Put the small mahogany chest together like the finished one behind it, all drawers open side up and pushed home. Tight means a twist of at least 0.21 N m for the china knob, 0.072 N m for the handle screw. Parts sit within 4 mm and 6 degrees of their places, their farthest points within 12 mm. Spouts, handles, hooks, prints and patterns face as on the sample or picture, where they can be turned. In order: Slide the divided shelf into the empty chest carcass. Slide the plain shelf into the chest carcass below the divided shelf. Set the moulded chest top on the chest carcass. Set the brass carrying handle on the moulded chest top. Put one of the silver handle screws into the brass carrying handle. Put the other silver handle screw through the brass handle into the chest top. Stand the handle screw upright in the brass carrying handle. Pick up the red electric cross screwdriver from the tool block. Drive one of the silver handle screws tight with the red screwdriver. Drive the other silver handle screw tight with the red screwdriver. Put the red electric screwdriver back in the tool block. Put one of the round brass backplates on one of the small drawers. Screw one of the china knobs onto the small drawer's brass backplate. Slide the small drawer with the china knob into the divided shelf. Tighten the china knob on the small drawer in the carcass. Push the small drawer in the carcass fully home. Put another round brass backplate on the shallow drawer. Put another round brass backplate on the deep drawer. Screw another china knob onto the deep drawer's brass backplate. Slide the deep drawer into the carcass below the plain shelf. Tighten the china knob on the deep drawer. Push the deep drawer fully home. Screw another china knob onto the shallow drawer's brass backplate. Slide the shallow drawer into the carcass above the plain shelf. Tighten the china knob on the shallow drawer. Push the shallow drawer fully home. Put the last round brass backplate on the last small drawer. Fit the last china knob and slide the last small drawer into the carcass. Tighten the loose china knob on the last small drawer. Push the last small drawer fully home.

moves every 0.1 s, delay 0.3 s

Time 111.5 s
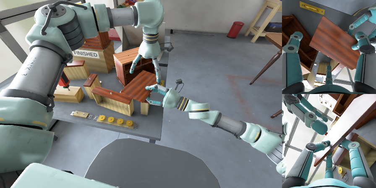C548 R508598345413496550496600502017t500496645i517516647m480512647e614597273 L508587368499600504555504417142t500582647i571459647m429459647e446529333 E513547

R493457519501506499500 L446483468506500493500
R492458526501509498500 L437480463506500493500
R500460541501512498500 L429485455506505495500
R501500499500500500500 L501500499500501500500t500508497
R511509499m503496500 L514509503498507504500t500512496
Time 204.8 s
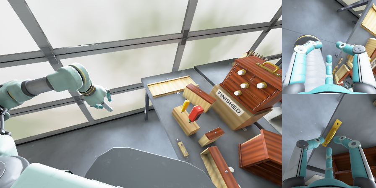C547 R670668229497600498472501596030t500477647i520511647m480511647e640558193 L456618338520595524530471591043t500530647i526485647m474485647e378573303 E513547

hold
R497502501
hold
hold
hold
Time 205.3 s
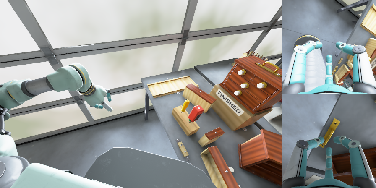C547 R669671231499600500471499596030t500477647i520511647m480511647e640559195 L456618338520595524530471591043t500530647i526485647m474485647e378573303 E513547

R500508499
R500518499500500499500
R500524499
R500523500
R500514500
R499507499
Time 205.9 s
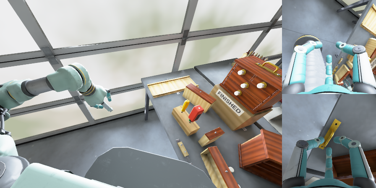C547 R669676231500600500471500596030t500477647i520511647m480511647e641560199 L456618338520595524530471591043t500530647i526485647m474485647e378573303 E513547

hold
hold
R499498499
hold
Rt500506500i495497500m504498500
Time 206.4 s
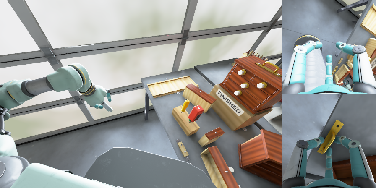C547 R669680231500600500471500596030t500477647i520511647m480511647e642562203 L456618338520595524530471591043t500530647i526485647m474485647e378573303 E513547

hold
Rt500506500i495497500m505498500
Rt500506500i495497500m505497500
Rt500506500i495497500m504497500
Rt500506500i495497500m505497500
Rt500506500i494497500m505497500
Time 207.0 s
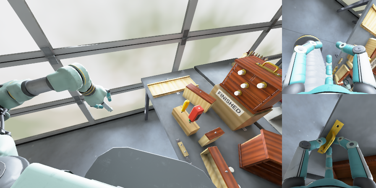C547 R669680231500600500471500596019t500483647i515509647m484509647e642562203 L456618338520595524530471591043t500530647i526485647m474485647e377573303 E513547

Rt500506500i494497500m505497500
Rt500506500i494497500m505497500
Ri495497499m505497499
Rt500503499m502499499
Rt500510494i487492491m511493492
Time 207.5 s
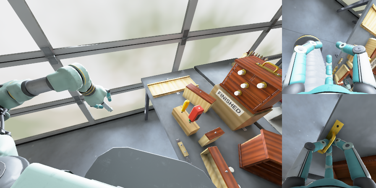C547 R669680231500600500471500596002t500493647i508505648m491505647e642562203 L456618338520595524530471591043t500530647i526485647m474485647e378573303 E513547

Rt500518489i478487483m521488485
Rt500522485i473483477m526485479
hold
hold
R499489499t500521486
